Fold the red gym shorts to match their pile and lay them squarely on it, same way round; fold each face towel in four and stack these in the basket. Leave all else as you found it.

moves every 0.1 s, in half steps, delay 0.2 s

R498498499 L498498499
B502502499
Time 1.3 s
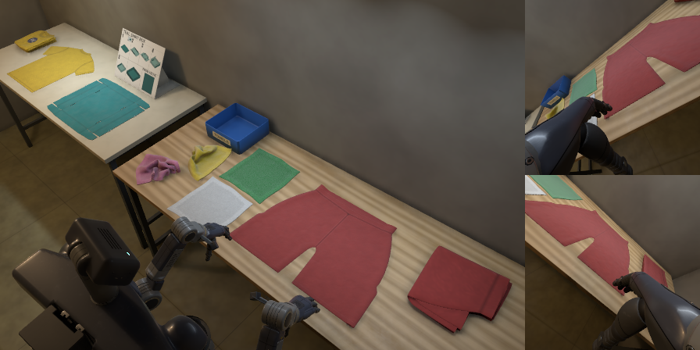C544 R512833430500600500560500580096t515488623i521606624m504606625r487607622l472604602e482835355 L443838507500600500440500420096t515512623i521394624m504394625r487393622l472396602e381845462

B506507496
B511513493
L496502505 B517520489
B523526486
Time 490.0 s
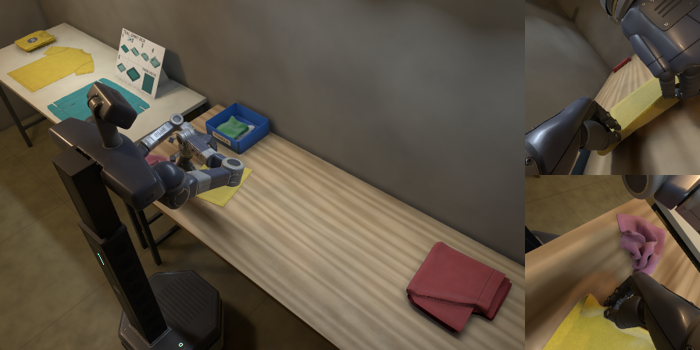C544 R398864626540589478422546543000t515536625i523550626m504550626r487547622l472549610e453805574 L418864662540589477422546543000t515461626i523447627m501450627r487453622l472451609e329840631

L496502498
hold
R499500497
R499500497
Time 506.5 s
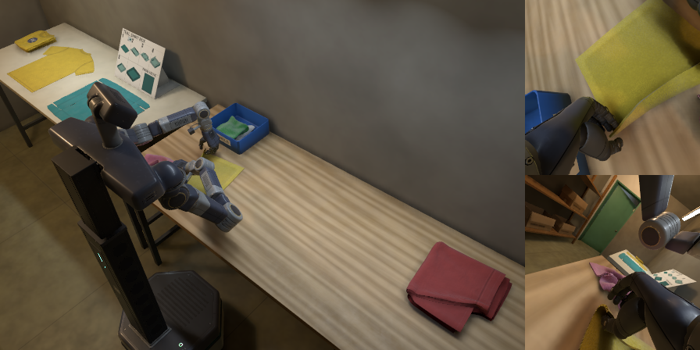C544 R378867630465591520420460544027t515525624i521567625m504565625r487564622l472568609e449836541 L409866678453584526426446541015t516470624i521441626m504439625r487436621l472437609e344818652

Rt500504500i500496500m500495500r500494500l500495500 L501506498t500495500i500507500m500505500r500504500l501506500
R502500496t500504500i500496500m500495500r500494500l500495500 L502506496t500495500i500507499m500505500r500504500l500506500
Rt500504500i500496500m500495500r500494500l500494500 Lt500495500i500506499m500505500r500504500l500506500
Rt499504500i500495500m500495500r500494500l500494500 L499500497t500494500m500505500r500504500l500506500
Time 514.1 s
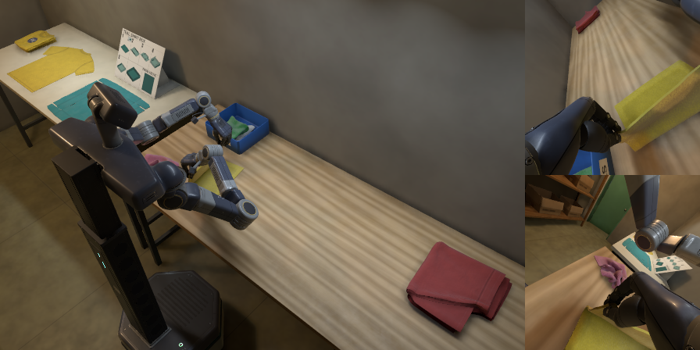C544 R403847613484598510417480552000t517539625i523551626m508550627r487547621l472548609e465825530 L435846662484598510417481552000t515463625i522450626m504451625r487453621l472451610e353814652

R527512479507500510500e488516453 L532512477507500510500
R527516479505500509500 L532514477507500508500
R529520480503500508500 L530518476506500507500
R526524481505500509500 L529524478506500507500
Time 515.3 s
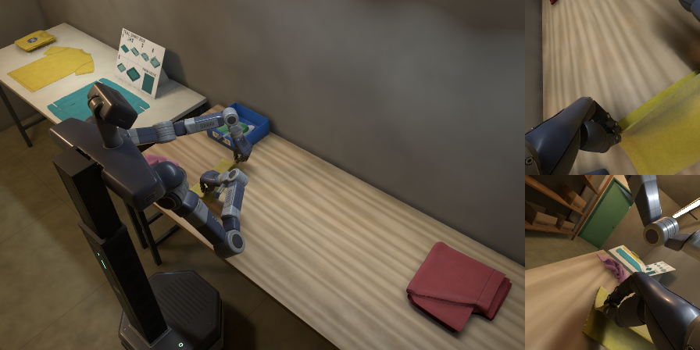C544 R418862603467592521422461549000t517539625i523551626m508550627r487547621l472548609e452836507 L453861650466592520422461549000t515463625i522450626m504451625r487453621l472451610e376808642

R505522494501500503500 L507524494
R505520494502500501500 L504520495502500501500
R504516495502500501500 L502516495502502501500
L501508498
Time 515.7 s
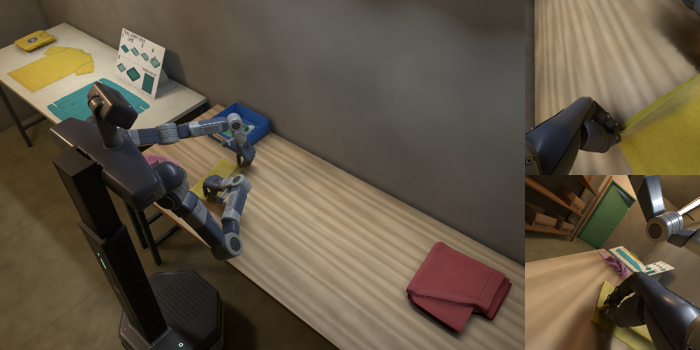C544 R421867602465591522423459548000t517539625i523551626m508550627r487547621l472548609e450837505 L455867649464591522423458548000t515463625i522450626m504451625r487453621l472451610e380808638

R498502499 L498502499
hold
hold
hold
R498498499t501530486i497484493m497490494r500502501l500502500 L498496499t504468485i497516492m501506496r500498500l500498500
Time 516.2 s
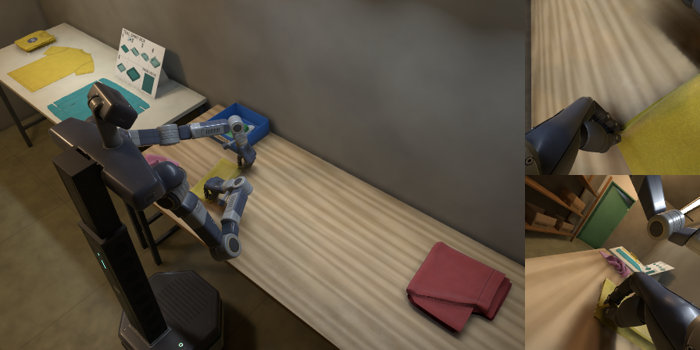C544 R421868602465591522423458548000t517539625i523551626m508550627r487547621l472548609e449838505 L456868649464591522423458548000t515463625i522450626m504451625r487453621l472451610e380808638

R498496499t499513494i498497498m496500497r500508501l499509501 Lt502485493i498503497m500496498r500492501l498491501
R498494499t499494499i500510500m498511499r499516501l499516501 L498496499t500504498i499489500m500487500r500480502l498481501
Rt500487500i501513500m499514500r500517500l500517500 L496496498t501512500i500485501m499483501r500486500l500482500
R496496498t499485500i501513499m499513499r500513500l501510499 L496494498t501515500i500484500m500485500r501492499
R496494498t499490500m499510499l501506499 Lt500511501i500490500m500492500r500494499l502495499
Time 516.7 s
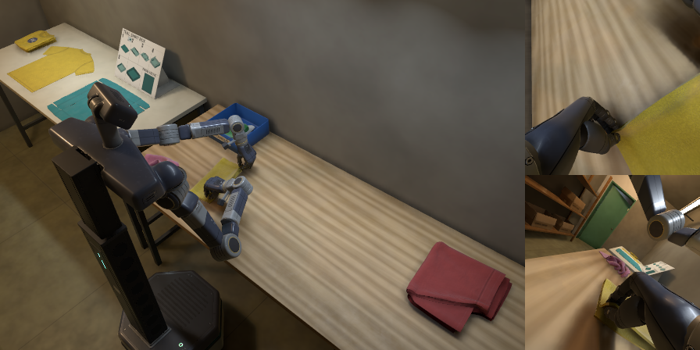C544 R421868602465591522423458548003t516538624i521557626m505555625r487558622l471560610e449837505 L456868649464591522423458548003t514462623i521444625m504443625r487440623l470439611e380808638

R498496499i501503500m499505500l501504499 L498496499t500504500i500497499m500498500r500495500
hold
Rt500501500i500499500 Lt500499500i500501500
hold
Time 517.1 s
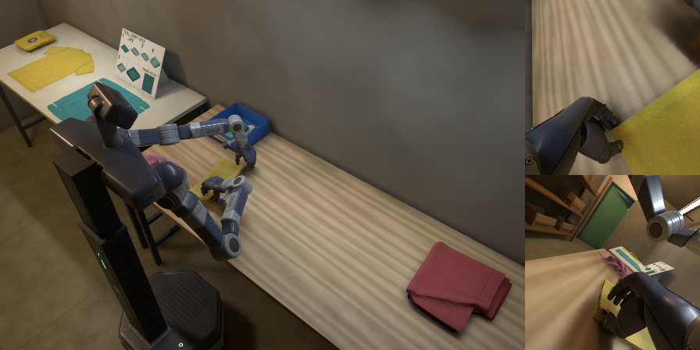C544 R421867602465591522423458548027t515526624i521568626m504567625r487567622l472569609e450837505 L456867649464591522423458548028t515475624i521432625m504432625r487433622l472431610e381807638

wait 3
R496500500 L496500500
hold
R496498500
L496498498
hold
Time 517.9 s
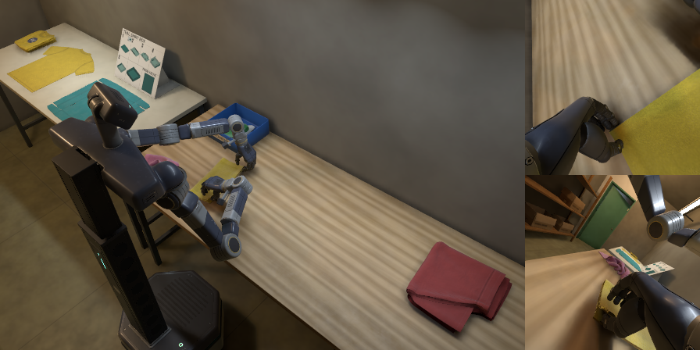C544 R421867602465591522423458548025t515527624i521567625m504567626r487568622l473570609e449837505 L456868649464591522423458548027t515474624i521432626m504432625r487432622l473430610e380807638

R501500498 L498498499
R507498494 L504496495
R513494490 L511492490
R517490486 L515488487
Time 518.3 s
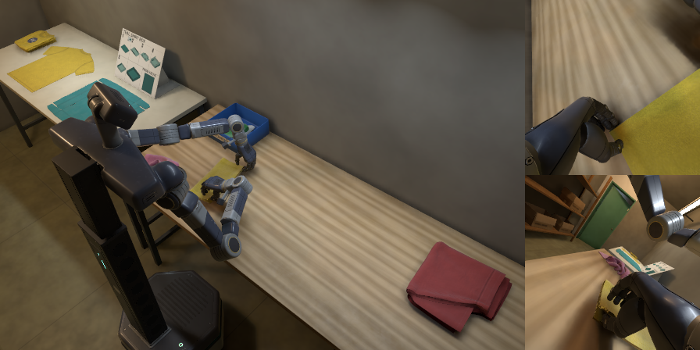C544 R421867601465591522423458548025t515527624i521567625m504567626r487568622l473570609e450837505 L456867648464591522423458548027t515474624i521432626m504432625r487432622l473430610e381807637

R520488485 L516482488499500497500
R519480487497500497500 L514474489498500495500
R516472489496500494500e528480497 L508470493495500491500e495490511
R508468493493500490500 L499468497493500490500
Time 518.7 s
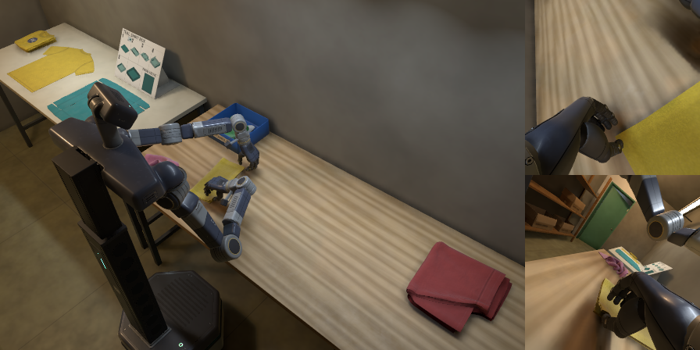C544 R426864598465591522423459549025t515527624i521567625m504567626r487568622l473570609e451836503 L460864646466592522423460549027t515474624i521432626m504432625r487432622l473430610e384805636

R499468497492500488500 L495470502492500488500
R497470501493500486500 L496472500492498488500
R497474501492500488500 L494472499492498488500
R496476500493500490500 L496474500493500490500
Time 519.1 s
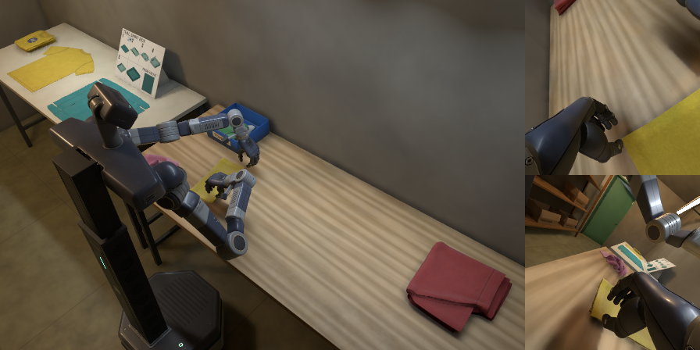C544 R428858597474595517419469550025t515527624i521567625m504567626r487568622l473570609e457831504 L461857646474595516419469550027t515474624i521432626m504432625r487432622l473430610e379806640

R496478500494500489500 L496478500495500491500
R496482498495500491500 L496482500495500491500
R498486499496500494500 L496488500496500494500
R497492501 L497492501
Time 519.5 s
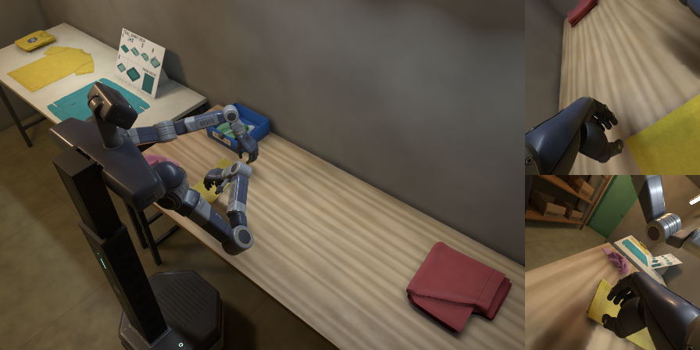C544 R427853597481597512418477552025t515527624i521567625m504567626r487568622l473570609e462827506 L461853645481597512417478551027t515474624i521432626m504432625r487432622l473430610e375807643

L498496499498500499500
hold
hold
hold
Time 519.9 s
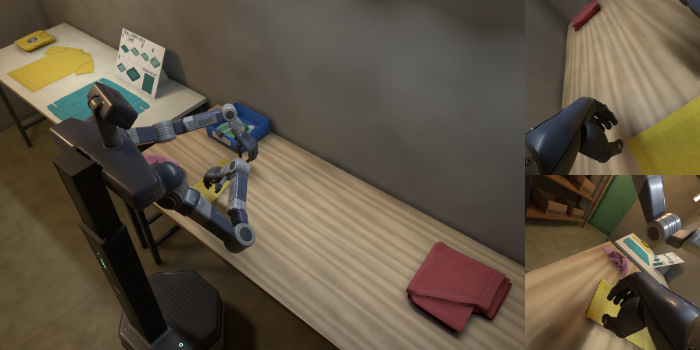C544 R428852597482598511417479552025t515527624i521567625m504567626r487568622l473570609e463826507 L461852645482598511417479552027t515474624i521432626m504432625r487432622l473430610e375807643

R499494502498504499500t500491501i500509500m500509500r500509499l500509500 L485494504500496500500t500508500i500492500m500492500r500492500l500491500
R502490505498510499500t500484501i500516500m500514500r501511500l500515500 L473490512499490497500t500515500i500485500m500486500r500486500l500485500
R503488508498514499500t500485500m500514500r501511500 L465486515497486497500m500486500r500486500
R503488508496516500500r500509500l500507500 L460486515497486497500
R505490509496516500500 L459486514497484497500l500497499
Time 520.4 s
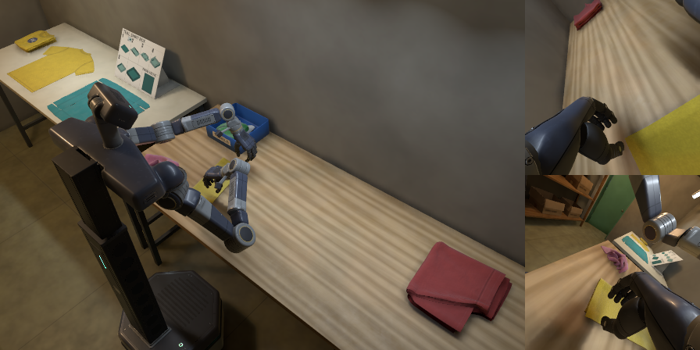C544 R428851598483598511420480556046t515516625i521578626m504578626r488576622l472581609e463826507 L457851647483598509414481548046t515484625i521422626m504422626r487422622l472419610e370810646

R506490511496518500500t500499500l500501500e508492501 L456488515495482496500
R505488513496522498500 L451488516495480496500l500499500
R505490513496522498500 L450488515495478496500e449522510
R507492514496522500500 L450490513495476496500e448522508
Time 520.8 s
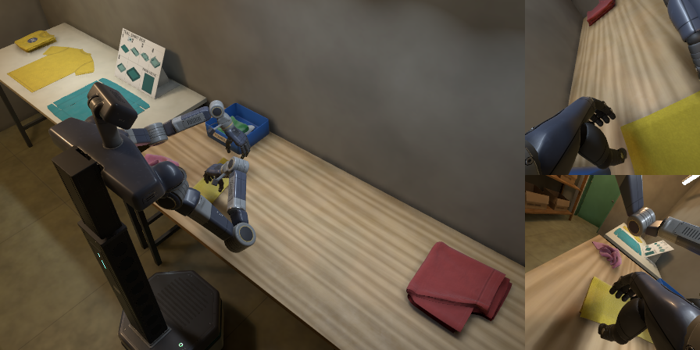C544 R430849601484598510428482567057t515510624i521583625m503583626r487583622l472585609e464825507 L448848650485599504408485536056t515489624i521418626m504417626r487417622l472415609e359816648

R506492516496524500500 L449494510495476496500
R507494518496526500500 L453494507494476495500
R507496518496526500500 L454494506494474495500
R507496518496528500500 L459496499495474496500
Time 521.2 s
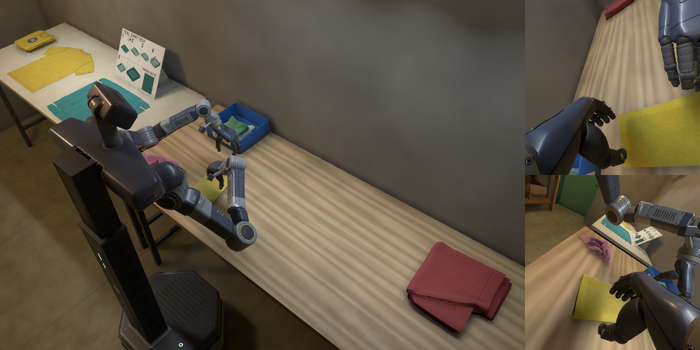C544 R432847604486599509442484580057t515510624i521583625m503583626r487583622l472585609e465824508 L438846653489599498402489519057t515489624i521418626m504417626r487417622l472414609e347823648

R507498518494528499500 L463498494495474496500
R508500521494528499500 L470500489494474495500
R508500521496528500500e506496516 L474502484496474494500
R508504521497526503500e502500514 L478508481498472495500
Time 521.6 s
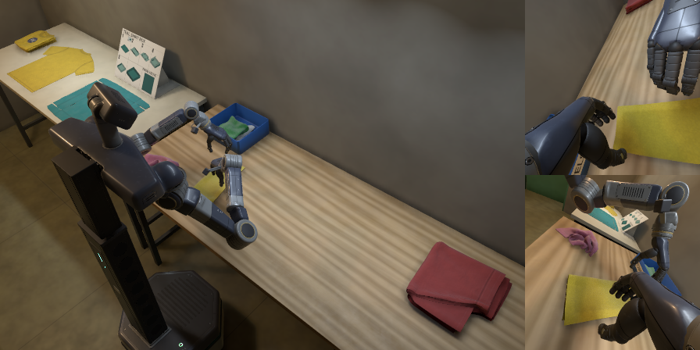C544 R434847609488599507460488591057t515510624i521583625m503583626r487583622l472585609e466824511 L429846652494600492400494499057t515489624i521418626m504417626r487417622l472414609e339830644

R505510522497526503500e497506516 L479514479498474495500
R505518524497526503500 L478518477496476494500
R502522525498526504500 L478522477496476494500
R501524522498524504500 L479526478498476495500
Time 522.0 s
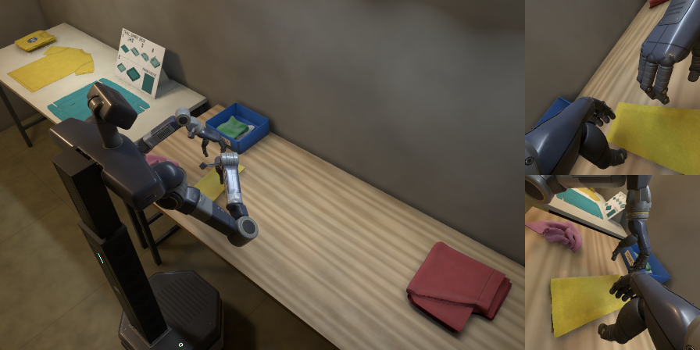C544 R436848614487599506480491598057t515510624i521583625m503583626r487583622l472585609e465825514 L425848648501599489402499479057t515489624i521418626m504417626r487417622l472414609e333838635

R501526522497522503500 L481528478497478497500
R501528522497520503500 L480528480497480497500
R501528522498520504500 L482528481500482496500
R500526520499518502500 L484526482500482496500
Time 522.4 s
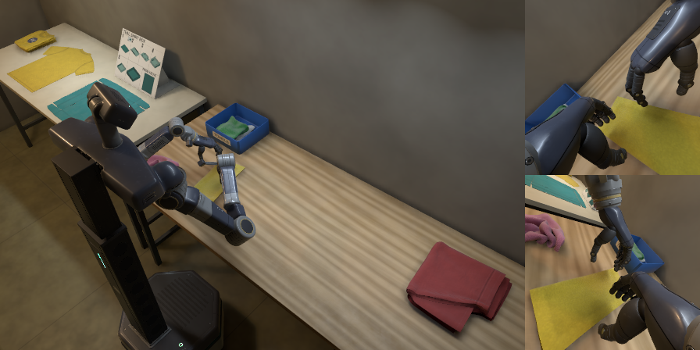C544 R436854620485599506499493600057t515510624i521583625m503583626r487583622l472585609e462829518 L421854643507599487408502462057t515489624i521418626m504417626r487417622l472414609e328845622

R499524517499516502500 L486524483499484497500
R500520515497514501500 L488524484499486497500
R501518512497512501500 L489520486499490497500
R499510506 L493510492498494499500
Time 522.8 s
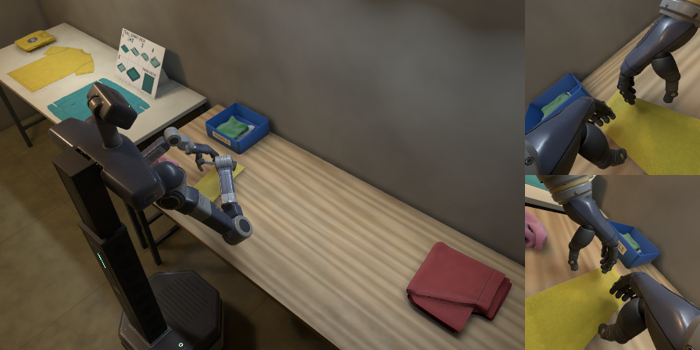C544 R436860624484598507512495599057t515510624i521583625m503583626r487583622l472585609e459832521 L418860640512599488414504450057t515489624i521418626m504417626r487417622l472414609e326850607

L497502497
hold
hold
hold
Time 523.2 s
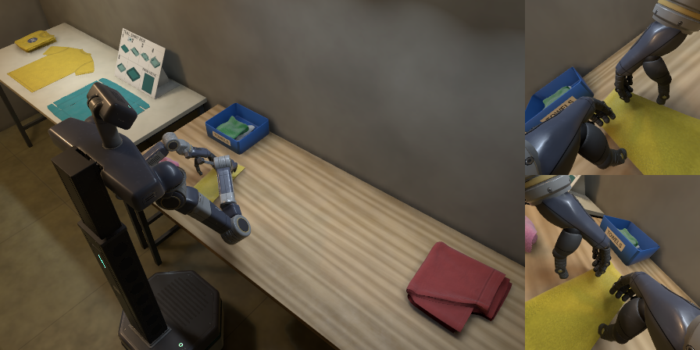C544 R436862626484598507516496599057t515510624i521583625m503583626r487583622l472585609e458833522 L417862638513598487416504446057t515489624i521418626m504417626r487417622l472414609e326851603

hold
hold
R501498498
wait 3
R499504497 L499502497
